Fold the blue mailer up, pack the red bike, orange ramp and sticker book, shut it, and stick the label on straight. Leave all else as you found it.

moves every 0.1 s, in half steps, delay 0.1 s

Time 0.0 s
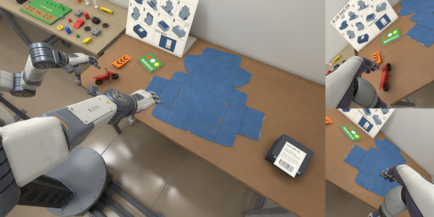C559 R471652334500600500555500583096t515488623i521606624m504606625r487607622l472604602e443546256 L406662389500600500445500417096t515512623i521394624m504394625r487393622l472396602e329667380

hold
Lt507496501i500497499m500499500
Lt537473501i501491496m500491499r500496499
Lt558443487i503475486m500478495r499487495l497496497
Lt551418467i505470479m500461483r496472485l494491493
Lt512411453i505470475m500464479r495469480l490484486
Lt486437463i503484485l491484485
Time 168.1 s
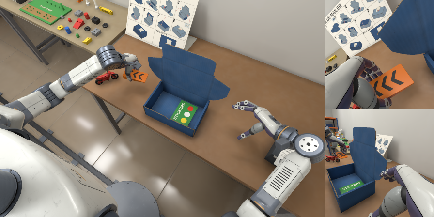C559 R559660325438575522494467594096t515488623i521604625m504606625r488607622l472604602e539659238 L455672396499600500465500406050t515489624i521424625m504424625r487424622l472427609e371656356

L535500446498544498500
L537500447498544500500
L538500451498542500500
L540500452500542500500
L541500454500542500500
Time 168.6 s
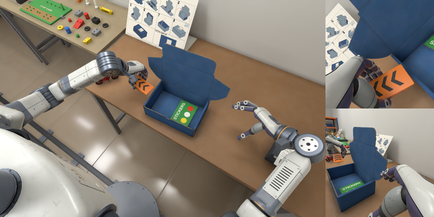C559 R559660325438575522494467594096t515488623i521604625m504606625r488607622l472604602e539659238 L464672382500600500431500427050t515489624i521424625m504424625r488424621l472427609e372657355

L544498459500542500500
L546500461498542500500
L547500464498542500500
L551500466500544500500
L554500471500544498500t500480498r500502500
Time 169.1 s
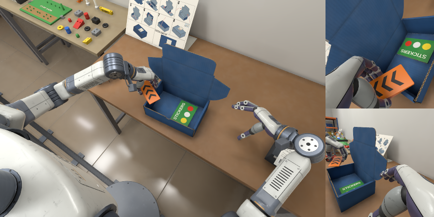C559 R559660325438575522494467594096t515488623i521604625m504606625r488607622l472604602e539659238 L474672373499600500412499453050t515489624i521424625m504424625r488424621l472427609e377656356

L555500474500542498500
L557500476498542500500
L560498479500542500500
L562500479500542500500
L562500479500542498500
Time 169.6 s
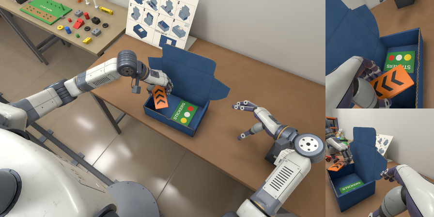C559 R559660325438575522494467594096t515488623i521604625m504606625r488607622l472604602e539659238 L488672366499600500401499488050t515489625i521424625m504424625r488424622l472427609e388654359

L562500481498542500500
L560500481500542500500
L562500481500542500500
L562504479500542498500
L560510481500542498500
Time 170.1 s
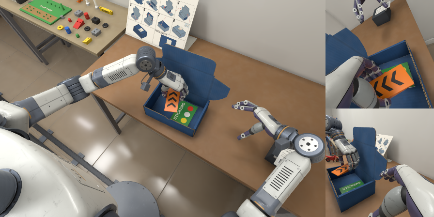C559 R559660325438575522494467594096t515488623i521604625m504606625r488607622l472604602e539659238 L503672362499600500403499523050t515489625i521424625m504424625r488424622l472427609e403649359

L553532483500538500500
L542556487500530500500
L524574493t501480498
L509578498500506498500
L500572500
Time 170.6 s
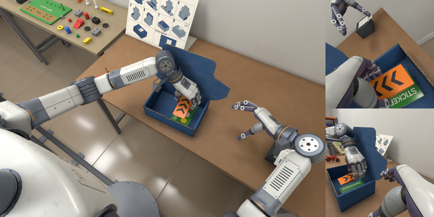C559 R559660325438575522494467594096t515488623i521604625m504606625r488607622l472604602e539659238 L514682358500600500413500549050t515489625i521424625m504424625r488424622l472427609e417647355

L500560500
L500548500500500500500
L500536500
L500520500
hold
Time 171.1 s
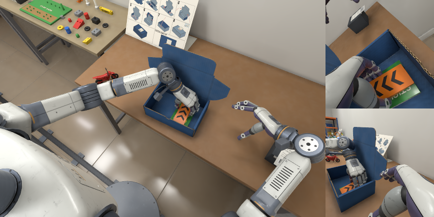C559 R559660325438575522494467594096t515488623i521604625m504606625r488607622l472604602e539659238 L514696358500600500413500549050t516489625i521424625m504424625r488424622l472427609e417652351

L498504500
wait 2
Lt500490499i500504499m500503499r500501500
L500502500t500499500i500500501m500501500r500501500
L500500502t500502500i500498500m500498500r500498500l500498500
L500498502t500504500i500496500m500496500r500495500l500495500
L500492502t500509500i500488500m500487500r500487500l499485500
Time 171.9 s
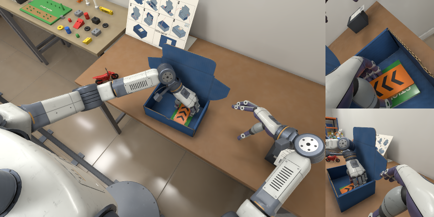C559 R559660325438575522494467594096t515488623i521604625m504606625r488607622l472604602e539659238 L514696358500600500413500549054t516491625i521422626m504423625r488423622l472426609e417652351

L500484500i500488500m500487500r500487500l501486500
L500470500t499503500i500492500m500491500r500491500
L500458500
L500440500l500497499
L500428500
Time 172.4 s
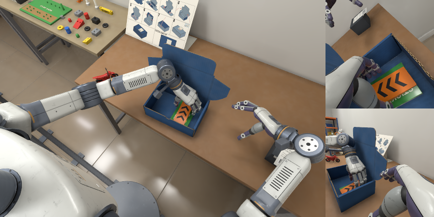C559 R559660325438575522494467594096t515488623i521604625m504606625r488607622l472604602e539659238 L514690358500600500413500549072t515497625i521410626m504410625r487410622l473411609e417651352

L500420500
L498422502
L484448507500502500500
L468478515500506500500e475490519
L442496528500510500500
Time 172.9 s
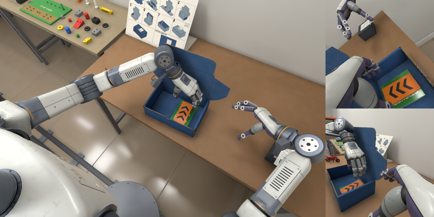C559 R559660325438575522494467594096t515488623i521604625m504606625r488607622l472604602e539659238 L512674359500600500413500550072t515497625i521410626m504410625r487410622l473408608e417645356

L421496540502514498500
L405494546502516498500
L399494549500518498500
L399494549500518498500
L396496550502520498500
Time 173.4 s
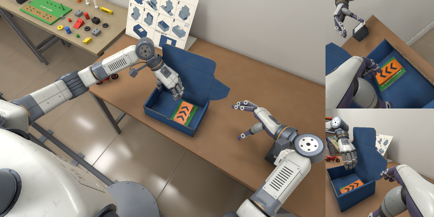C559 R559660325438575522494467594096t515488623i521604625m504606625r488607622l472604602e539659238 L492672369502600502420501560072t515497625i521410626m504410625r487410622l473408608e402646362

L398496551502520500500
L398494551500518500500
L398494551500518498500
L396494550502518498500
L396494550502518498500
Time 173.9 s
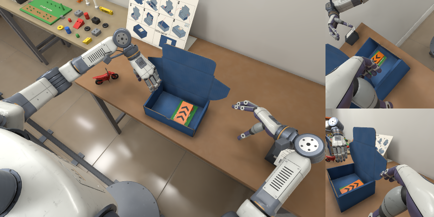C559 R559660325438575522494467594096t515488623i521604625m504606625r488607622l472604602e539659238 L467671381504600503431501572072t515497625i521410626m504410625r487410622l473408608e383644365

L396494550502518500500
L398494551500518500500
L398494551502518500500
L396494552502518498500
L396494550502518498500
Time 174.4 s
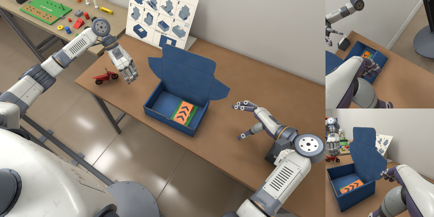C559 R559660325438575522494467594096t515488623i521604625m504606625r488607622l472604602e539659238 L442669394506600504443500582072t515497625i521410626m504410625r487410622l473408608e368640366

L399496549500518498500e454468504
L401498549500518498500e454456506
L403506548502518498500e458458505
L410510545502516498500e464460504
L428510535502514500500e477470503
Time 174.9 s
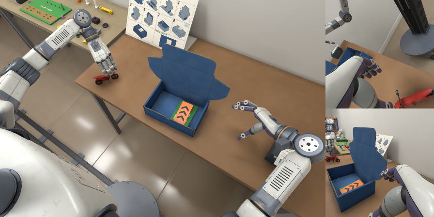C559 R559660325438575522494467594096t515488623i521604625m504606625r488607622l472604602e539659238 L418669405509599504456500590072t515497625i521410626m504410625r487410622l473408608e357632366

L451506526500508500500
L475504511
hold
hold
hold
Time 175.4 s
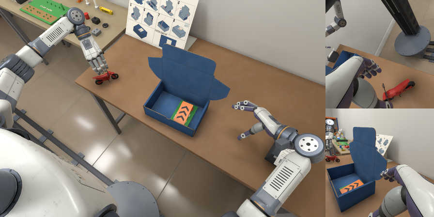C559 R559660325438575522494467594096t515488623i521604625m504606625r488607622l472604602e539659238 L409671410510599504461500592072t515497625i521410626m504410625r487410622l473408608e353628367

L502518500500502500500t500497500i500504500m500505500r500504500l500505501
L502536500
L502558498500502500500t500497500i500504500m500505500r500505500l500506501
L500568498502502500500t500497500i500504500m500505500r500505500l500505500
L500570498t500497500i500504500m500505500r500505500l500505500
L500564498500502500500t500497500i500504500m500505500r500505500l500504500
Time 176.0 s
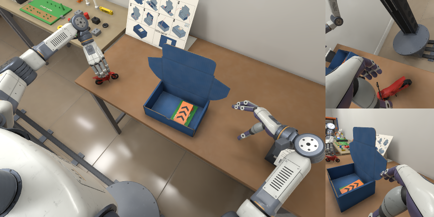C559 R559660325438575522494467594096t515488623i521604625m504606625r488607622l472604602e539659238 L409680409510599504462500592063t515494625i521415626m504416625r488415622l473415609e354632366

L502552498t500496500i500505500m500505500r500505500l500504500
L502540500i500505500m500505500r500505500l500504500
L500524500t500496500i500505500m500505500r500505500l500504500
Lt500496500i500505500m500505500r500505500l500504500
Lt500496500i500506500m500505500r500505500l500504500
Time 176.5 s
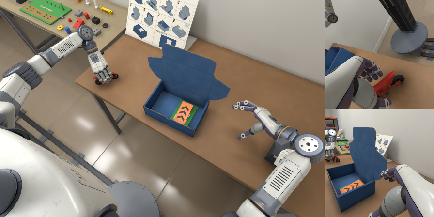C559 R559660325438575522494467594096t515488623i521604625m504606625r488607622l472604602e539659238 L410692409510599504463500593051t515489625i521422626m504424625r488423622l473422609e357636365

Lt500495500i500506500m500505500r500505500l500504500
Lt500495500i500506500m500505500r500506500l500504500
Lt500494500i500506500m500505500r500506500l500504500
Lt500494500i500506500m500505500r500506500l500504500
Lt500494500i500506500m500505500r500506500l500505500
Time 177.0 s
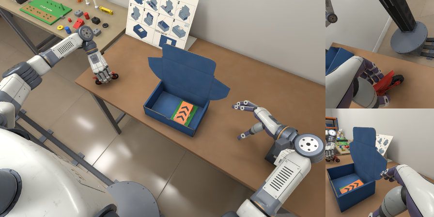C559 R559660325438575522494467594096t515488623i521604625m504606625r488607622l472604602e539659238 L410692409510599504463500593035t515482625i521431626m504431625r488431622l473428609e357636365

Lt500494500i500506500m500505500r500506500l500505500
Lt500494500i500506500m500505500r500506500l500505500
Lt500494500i500506500m500506500r500506500l500505500
Lt500494500i500506500m500506500r500506500l500505500
Lt500498500i500507500m500506500r500506500l500505500
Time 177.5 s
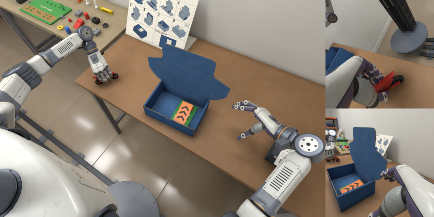C559 R559660325438575522494467594096t515488623i521604625m504606625r488607622l472604602e539659238 L409692409510599504463500593018t515473625i521440626m504439626r488440622l473435609e357636365

Li500501499m500506499r500506499l500505500
Lt500492498i500504498m500501499r500502499l500508500
Lt501485496i500506497m500500499r500501499
Lt501479494i500509497m500501498
Lt500481495m500503498
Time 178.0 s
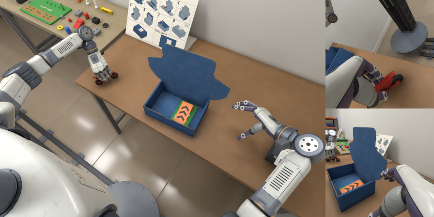C559 R559660325438575522494467594096t515488623i521604625m504606625r488607622l472604602e539659238 L409692409510599504463500593015t516473625i521442626m504443625r487445622l473445610e357636365

hold
Lt500483495i499511496
hold
L500498500
L500482500
L500462500
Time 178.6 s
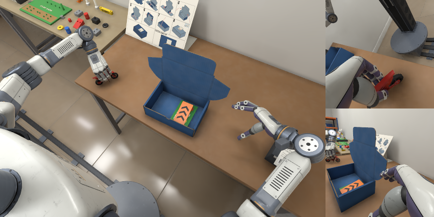C559 R559660325438575522494467594096t515488623i521604625m504606625r488607622l472604602e539659238 L409692409510599504463500593014t516471625i522442626m503443625r487444622l473446609e357636365

L500438500
L500424500
L507412497e490466510
L516412491500496500500
L544430477500490500500
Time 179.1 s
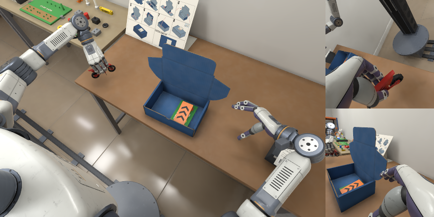C559 R559660325438575522494467594096t515488623i521604625m504606625r488607622l472604602e539659238 L410675409510599504462500593014t516471625i522442626m503443625r487444622l473446609e354631366

L572452463500484500500
L593478451500480500500
L600492447498476500500
L605500444498476500500
L605500444500476500500e530518503
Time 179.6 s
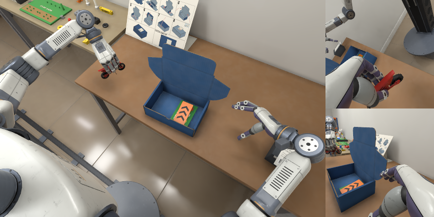C559 R559660325438575522494467594096t515488623i521604625m504606625r488607622l472604602e539659238 L429667399508599506449500586014t516471625i522442626m503443625r487444622l473446609e356631367

L605502444500476500500e534516504
L605500444500474498500t499483495r501503499
L605500446500474498500
L603500445500476498500
L605500444500476498500
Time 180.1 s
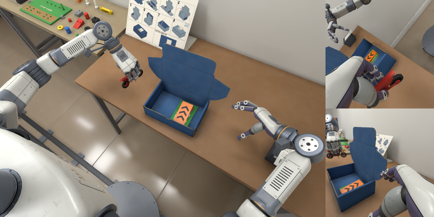C559 R559660325438575522494467594096t515488623i521604625m504606625r488607622l472604602e539659238 L454667386507599507432499573014t516471625i522442626m503443625r488445622l473446609e366636368

L605500444500476498500
L603500445500476498500
L605500446500476500500
L602504447500476500500
L596514448500478498500
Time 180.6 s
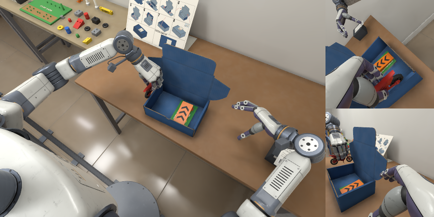C559 R559660325438575522494467594096t515488623i521604625m504606625r488607622l472604602e539659238 L480667372505599509419499558014t516471625i522442626m503443625r488445622l473446609e381640368

L573538459500484498500e548516488
L547560474500490498500
L521576490500494500500
L505578497
L500570502
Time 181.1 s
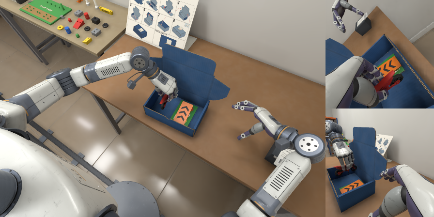C559 R559660325438575522494467594096t515488623i521604625m504606625r488607622l472604602e539659238 L493679365504600509413499549014t516471625i522442626m503443625r488445622l473446609e392644365

L498560500
L500546500
L498534500
L500518500
L498508500
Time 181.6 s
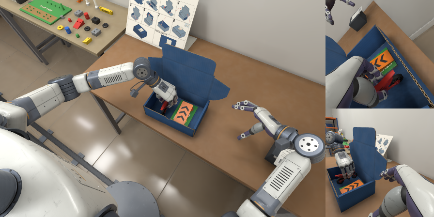C559 R559660325438575522494467594096t515488623i521604625m504606625r488607622l472604602e539659238 L493691365505599509413500549014t516471625i522442626m503443625r488445622l473446609e392650361

hold
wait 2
L500500500t499491498i499506498m501502500r500501500
L500498500t500501500i500501500m500501500r500501500
L502498500t500502500i500498500m500498500r500498500l500498500
L502496498t500504500i500496500m499495500r500496500l500495500
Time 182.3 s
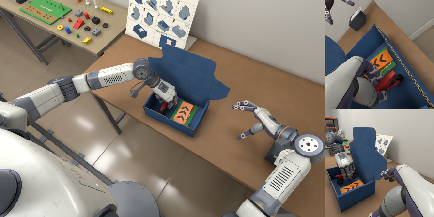C559 R559660325438575522494467594096t515488623i521604625m504606625r488607622l472604602e539659238 L493691365505599509413500549016t516473625i521442626m504443625r488444622l473446609e391650361

L504496499t500508499i500486499m500487499r500488500l499486500
L507494497t500519499i500479499m500477500r500477500l499476501
L507496497t500527499i500469499m501473500r500470500l500465498
L507496495t500527500i500468500m500469502r500462500l500469495
L507496495t500519499i499477499m500475500r500475500l500480494
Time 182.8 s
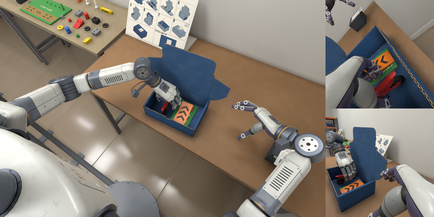C559 R559660325438575522494467594096t515488623i521604625m504606625r488607622l472604602e539659238 L494690365505599509413500549066t516496625i522414626m504416625r488416623l472414610e392650361

L507492495t500512498m500483499r500483499l501490495
L507488495i500496499
L507480495l500494497
L507464497l499494497
L504442499l498494497
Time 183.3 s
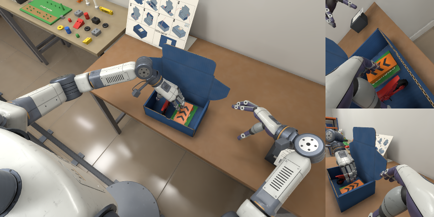C559 R559660325438575522494467594096t515488623i521604625m504606625r488607622l472604602e539659238 L496687364505599509413500549096t516512623i521397625m504394625r488393622l473401605e394649361

L502418498
L494406501
L463420508495494493500
L431444517489488487500
L409468529481480485500
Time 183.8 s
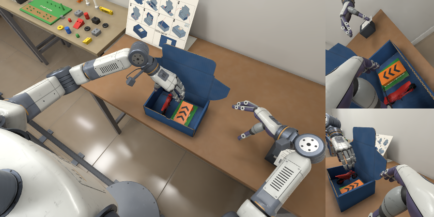C559 R559660325437575522494467594096t515488623i521604625m504606625r488607622l472604602e539659238 L492669364507599508412503547096t516512623i521396625m504394625r488393622l472396602e393643365

L413474538475476484500
L426484545470472487500
L440490548468472489500
L446494547467472491500
L448494548467474491500e441500487
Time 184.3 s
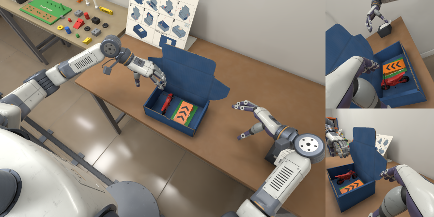C559 R559660325438575522494467594096t515488623i521604625m504606625r488607622l472604602e539659238 L475663373520597489406522525096t516512623i521396625m504394625r488393622l472396602e371645364

L448494548467474491500
L448494548467472491500
L448496548467472491500
L449496546467474491500
L451496544467474491500
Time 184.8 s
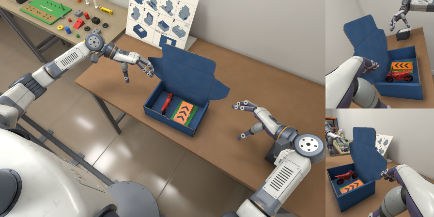C559 R559660325438575522494467594096t515488623i521604625m504606625r488607622l472604602e539659238 L462662384532589468406532495096t516512623i521396625m504394625r488393622l472396602e357646360

L453494543467472491500
L460494542467472491500
R500500502500502502500 L473492539469474491500
R501498513498506508500 L486492534467474491500
R505494524496512516500 L499490531467472491500
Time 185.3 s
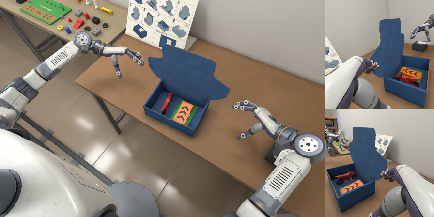C559 R559660326437574523495467594096t515488623i521604625m504606625r488607622l472604602e539659238 L454659393548575455413535465096t516512623i521396625m504394625r488393622l472396602e350647355

R508490537496518526500 L510492527467472491500
R508486545495524532500 L519490525469472491500
R507486549494526534500 L526488520469474491500
R507486549494528534500 L532486520470472489500
R508486547494526534500 L535488518468472489500e508504502
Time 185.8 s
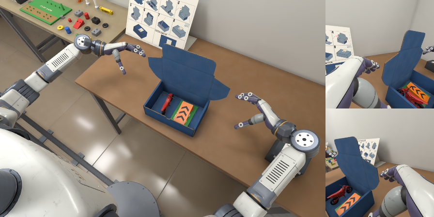C559 R560657336426560532519473594096t515488623i521604625m504606625r488607622l472604602e538660243 L458656399564558450426528438096t516512623i521396625m504394625r488393622l472396602e350649354

R507486549494526534500 L533488518467472491500
R505486548494526534500 L532486520467472491500
R506488546494526534500 L531486517469474491500
R505488540495524530500 L529488515474476490500
R505490534495520523500 L524490512479482493500
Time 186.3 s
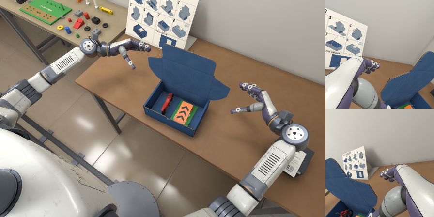C559 R562653348420539546544487589096t515488623i521604625m504606625r488607622l472604602e534662248 L466652404579538453445513418096t516512623i521396625m504394625r488393622l472396602e352649355

R502494519497512514500 L515494507489488495500
hold
hold
L498500500500500500500
hold
hold
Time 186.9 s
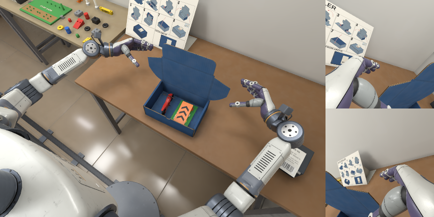C559 R562651351421534551552492585096t515488623i521604625m504606625r488607622l472604602e533663250 L469651405584533456451509413096t516512623i521396625m504394625r488393622l472396602e352649355

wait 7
Le508512494
Le520528486
Le530542478
Le536548475
Le541548474
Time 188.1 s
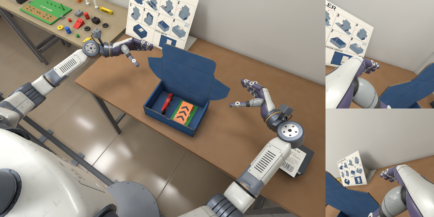C559 R562651351421534551552492585096t515488623i521604625m504606625r488607622l472604602e533662250 L469651405584533456451509413096t516512623i521396625m504394625r488393622l472396602e355654353

Le541544474
hold
hold
hold
hold
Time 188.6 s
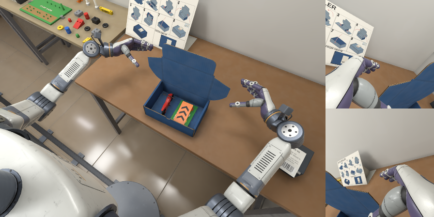C559 R562651351421534551552492585096t515488623i521604625m504606625r488607622l472604602e533663250 L469651405584533456451509413096t516512623i521396625m504394625r488393622l472396602e362662348

hold
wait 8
Le495494505
Le476472517
Le458452530
L500500500e453440534
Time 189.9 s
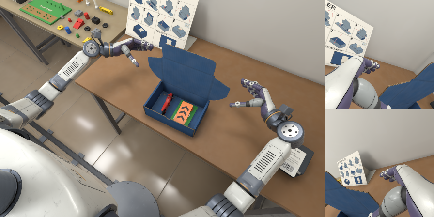C559 R562651351421534551552492585096t515488623i521604625m504606625r488607622l472604602e533663250 L469651405584533456451509413096t516512623i521396625m504394625r488393622l472396602e360660349

Le459440534
Le466440531
Le471444526
Le478448524
Le483448523
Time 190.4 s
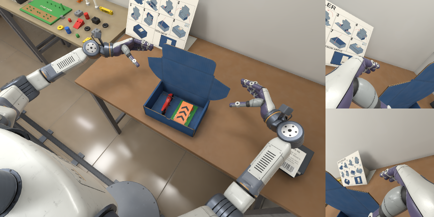C559 R562651351421534551552492585096t515488623i521604625m504606625r488607622l472604602e533663250 L469651405584533456451509413096t516512623i521396625m504394625r488393622l472396602e351646357

Le485450521
Le491454521
Re513494487
Re528482467
R500500500e539474455 L500502500
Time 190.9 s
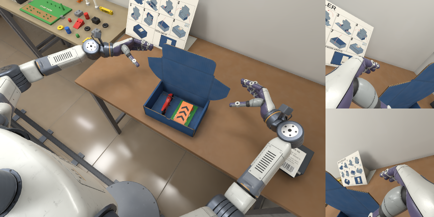C559 R562651351421534551552492585096t515488623i521604625m504606625r488607622l472604602e534662249 L469651405584533456451509413096t516512623i521396625m504394625r488393622l472396602e348635361

Re541468456
Re540466458
Re539462462
Re536460467
Re535458471
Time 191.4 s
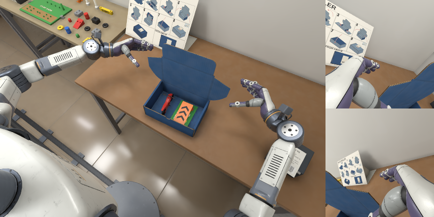C559 R562651351421534551551492585096t515488623i521604625m504606625r488607622l472604602e543655239 L469651405584533456451509413096t516512623i521396625m504394625r488393622l472396602e348635361

R488506508 L512504492
R469512520 L531512482
R449522534 L549520472500498500500
R442526540 L561526467
R437526541 L562526463500496500500
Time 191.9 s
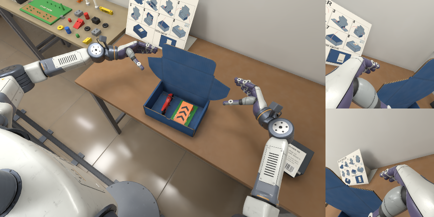C559 R555654356421534551551492585096t515488623i521604625m504606625r488607622l472604602e546651237 L476654402584533457452509413096t516512623i521396625m504394625r488393622l472396602e350636362

R436522537502502500500 L556524461500492500500
R446518523500506500500 L544514461500488500500
R457512509500512500500e497506477 L527508463500484500500e521406542
R468506497500516500500 L511504470500482500500e521406535
R471504493500520500500 L502508474500478502500e521424525
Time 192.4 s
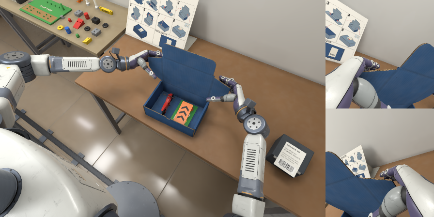C559 R543658362424534555556492583096t515488623i521604625m504606625r488607622l472604602e543655238 L487657393588532464460509409096t516512623i521396625m504394625r488393622l472396602e358626369

R473504492500524500500 L501504476500474500500e524440520
R476502490500528500500 L501504478500472500500
R476502490500528500500e495506468 L503504478500472502500i500498499
R473500492502526500500e461546483 L507504477500474502500
R474500498502526500500i500502499e429580498 L509504477500474500500
